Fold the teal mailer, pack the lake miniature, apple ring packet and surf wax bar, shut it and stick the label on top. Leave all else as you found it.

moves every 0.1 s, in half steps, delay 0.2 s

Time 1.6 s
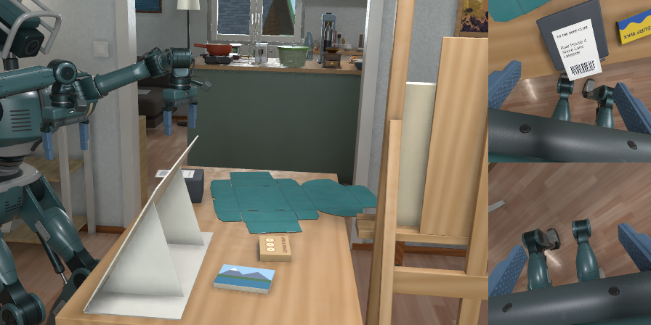C516 R386596615501600499449500414110e328553569 L456592670500600501449501414110e430549740

hold
R500496500 L500496500
R500488500e500488500 L500488500e500488500
R500476500e500476500 L500476500e500476500
R500466500e500464500 L500466500e500464500
R500456500e500458500 L500456500e500458500
R500446500e501450501 L500446500e499452499
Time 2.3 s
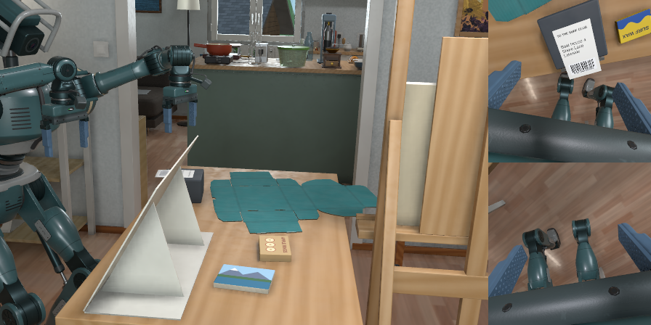C516 R386592615501600499449500414110e328549569 L456589670500600501449501414110e430544740

R500446500e501452501 L500446500e499452499
R500454500e500456500 L500454500e499454499
R500458500e500458500 L500458500e500458500
R500458500e500458500 L500458500e500458500
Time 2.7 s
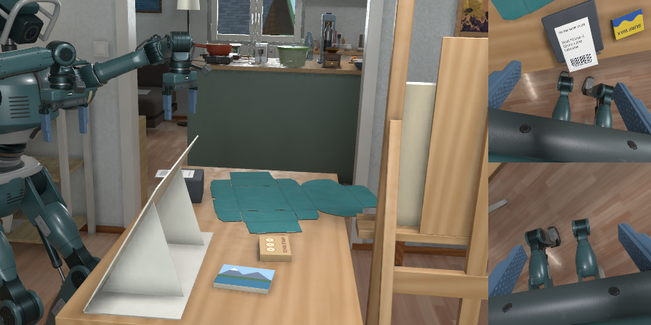C516 R387581615501600499449500414110e328539570 L456578670500600501449501414110e429534739

R500458500e500458500 L500458500e500458500
R500462500e500460500 L500460500e500460500
R500464500e500462500 L500464500e501462501
R500460500e500458500 L500460500e500460500
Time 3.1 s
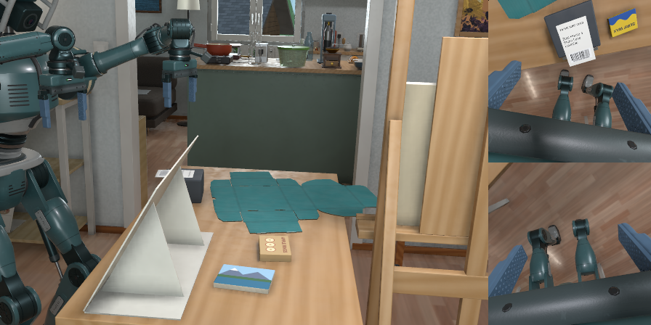C516 R387574615501600499449500414110e328532570 L456570670500600501449501414110e429528739

R500458500e500458500 L500458500e500458500
R500456500e500458500 L500456500e500456500
R500458500e500458500 L500460500e500458500
R500460500e500458500 L500460500e500460500
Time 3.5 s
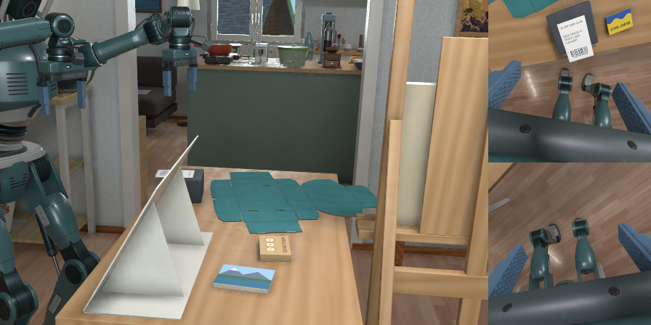C516 R387565615501600499449500414110e328524570 L456562670500600501449501414110e429519739

R500460500e500458500 L500458500e500458500
R500458500e500458500 L500456500e500458500
R500460500e500460500 L500460500e500460500
R500464500e500462500 L500466500e501462501
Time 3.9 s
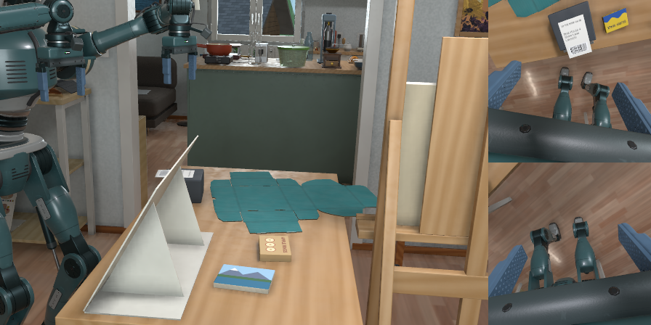C516 R387556615501600499449500414110e328513570 L456552670500600501449501414110e429508739

R500474500e500466497 L500476500e503466503
R500486500 L500486500e501480501
L500496500
hold
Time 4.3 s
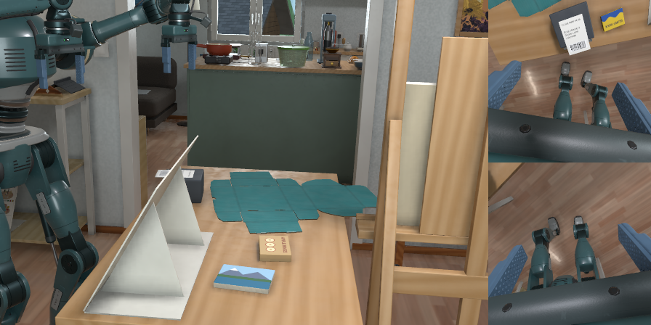C516 R387549615501600499449500414110e328506569 L456546670500600501449501414110e430502740

hold
hold
hold
R500500500 B504500505
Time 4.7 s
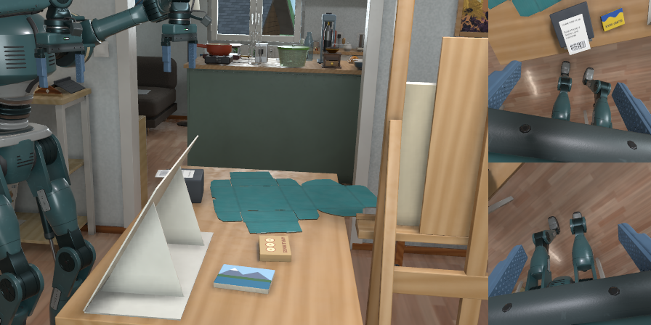C516 R387549615501600499449500414110e328507569 L456546670500600501449501414110e430502740

B515500518
B531500535
B546501551
B556502562
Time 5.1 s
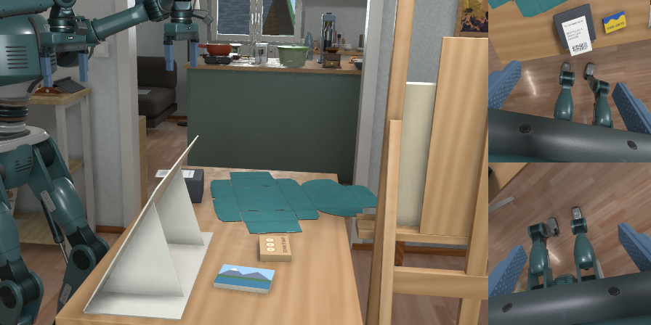C516 R394549616501600499453500412110e339507567 L461545674501600500453501412110e432502742

B560503568
B560503568
B556502564
B547501554
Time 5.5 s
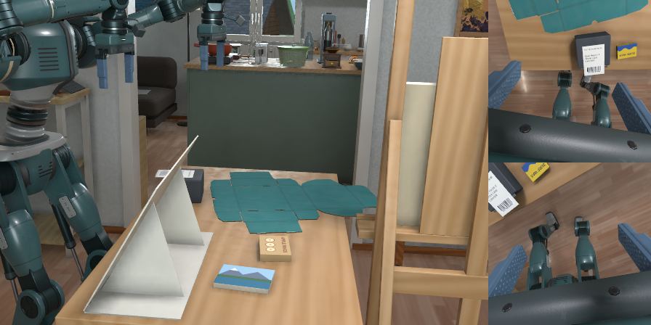C516 R430549621501600500471500404110e384507563 L485546691500600501471501404110e443502752

B534501539
B519501522
hold
hold
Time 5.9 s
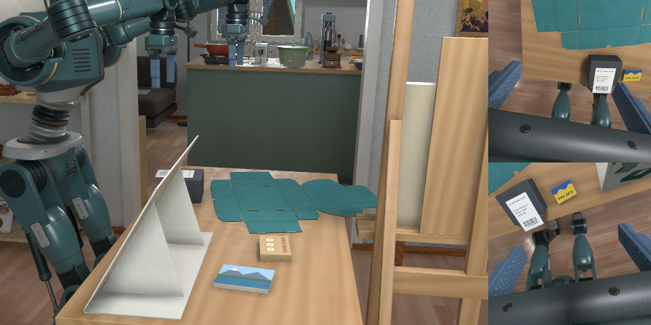C516 R452549628500600500483500402110e413507565 L498546704500600500483500402110e448502760

B500499500
B502499503
B504500505
B505500506
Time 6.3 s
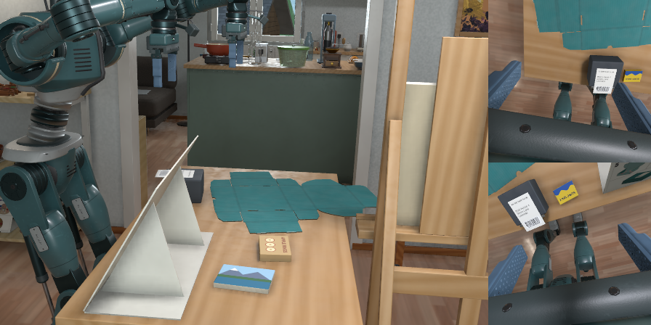C516 R452549628501600500483500401110e413507565 L497546704500600501483501401110e448502760

B507500506
B507500507
B508500508
B508500510
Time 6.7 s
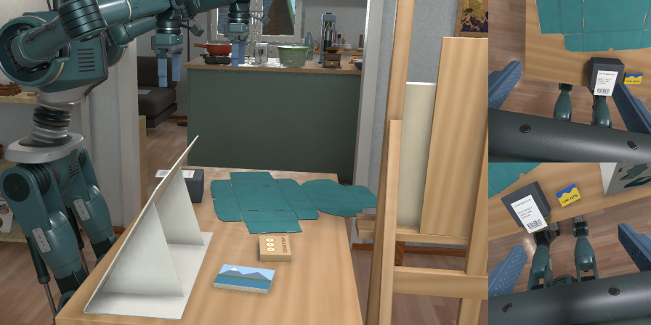C516 R454549629501600500484500401110e416507565 L499546706500600501485501401110e449502761

B509500510
B509500510
B510500511
B510500512
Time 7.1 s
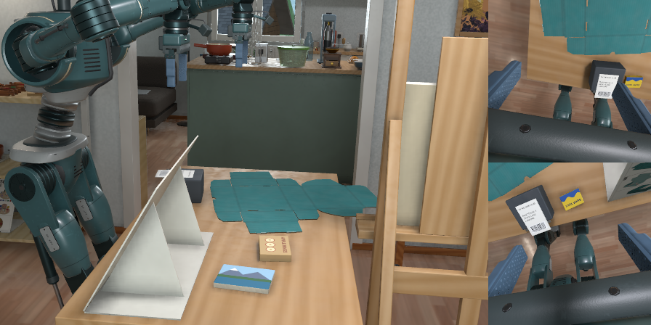C516 R460549631501600500487500401110e424507566 L502546710500600501488501401110e450502763

B511500512
B511500512
B511500513
B511500513
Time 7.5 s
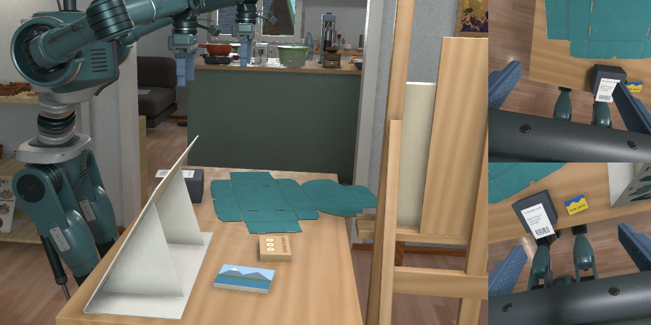C516 R466549634501600500491500400110e432507568 L505546714500600501491501400110e452502765

B511500513
B511500513
B511499513
B511499512
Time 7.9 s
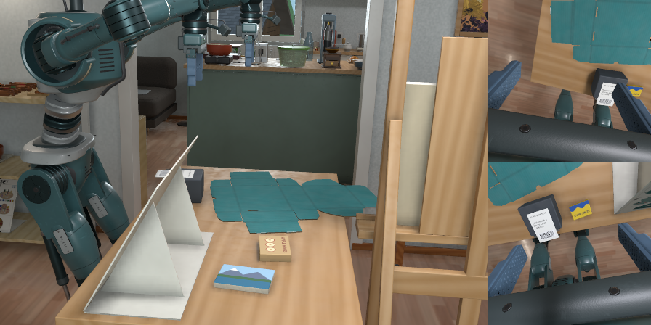C516 R472549638501600500495500400110e441507570 L508546719500600501495501400110e453502768

B511500512
B510500511
B510500511
B509500510
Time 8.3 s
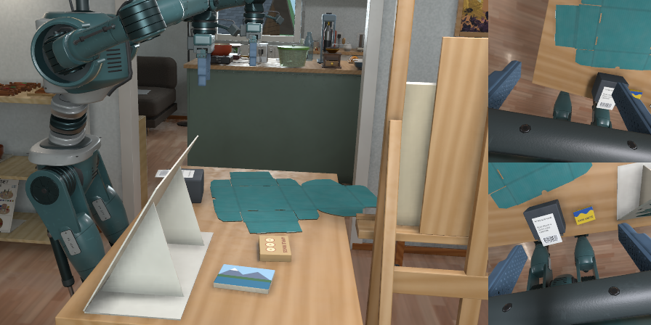C516 R478549641501600500498500400110e449507572 L511546723500600501498501400110e454502770

B509500510
B508500509
B507500508
B506500507
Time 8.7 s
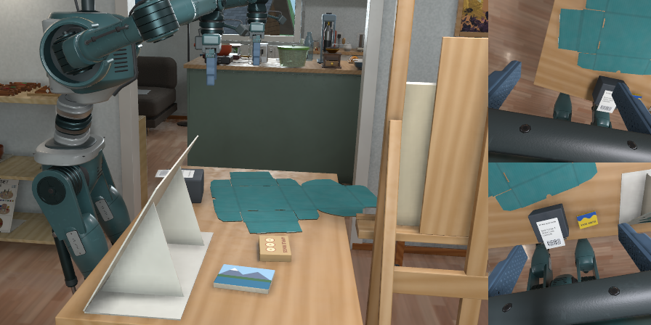C516 R482549643501600500501500400110e456507574 L513546727500600501501501400110e455502772

B505500507
B505500505
B504500504
B503500503
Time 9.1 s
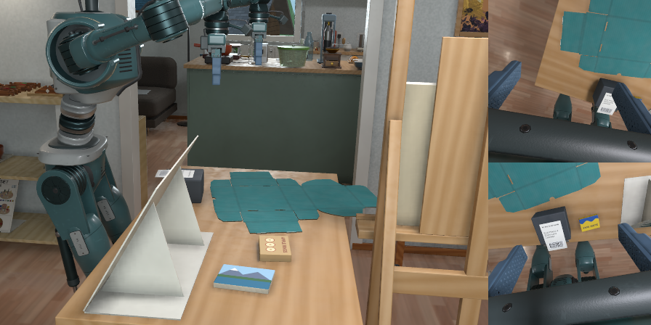C516 R485549645501600500503500400110e460507575 L514546729500600501503501400110e455502774

hold
hold
hold
hold
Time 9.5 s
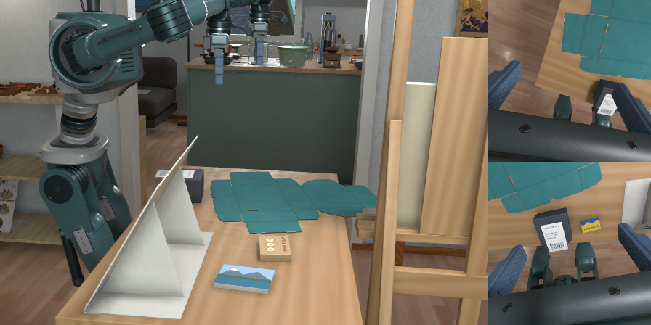C516 R486549646501600500503500400110e461507576 L515546730500600501504501400110e456502774

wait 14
Re496490499
Re486468500
Re479448505
Re475442506
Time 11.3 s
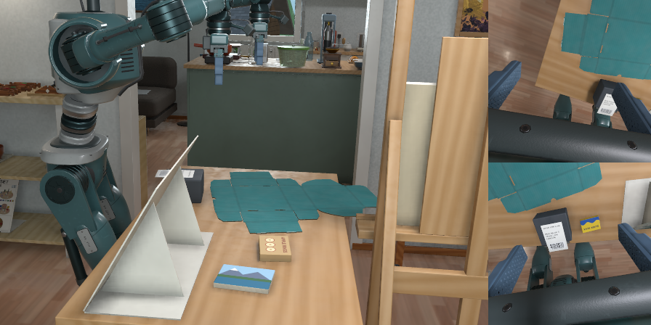C516 R486549646501600500504500400110e460504576 L515546730500600501504501400110e456502774

Re473442508
Re472444512
Re471444516
Re471444519
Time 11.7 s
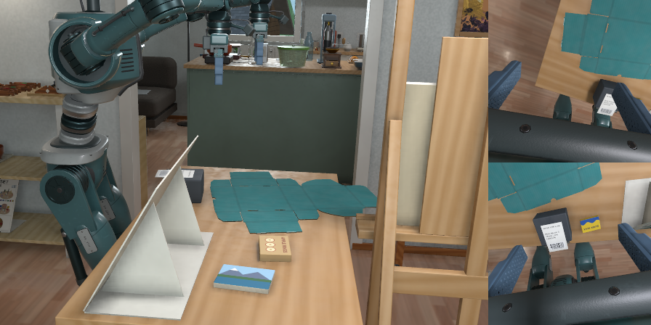C516 R486549646501600500504500400110e455492578 L515546730500600501504501400110e456502774

Re471446522
Re479464516
hold
hold
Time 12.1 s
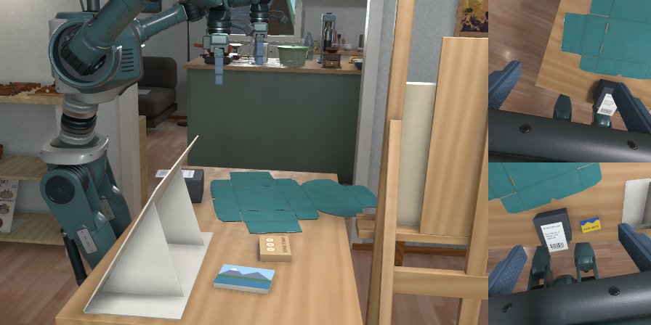C516 R486549646501600500504500400110e450483581 L515546730500600501504501400110e456502774

hold
R521536504500498500460 L502538483499498499460
R543574507503498500460e539530517 L505578466497496500460
R557598510504496501460e550542523 L509602456497496500460
